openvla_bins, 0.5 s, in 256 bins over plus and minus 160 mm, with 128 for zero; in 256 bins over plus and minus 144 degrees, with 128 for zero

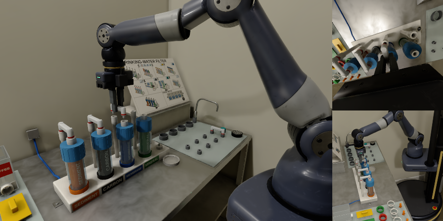R -165 -11 615, -1 95 31, 67 -22 71, 13. Base. Camera 418, 1 -95 -31

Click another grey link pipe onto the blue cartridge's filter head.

128 138 131 128 128 128 0 128 128 128
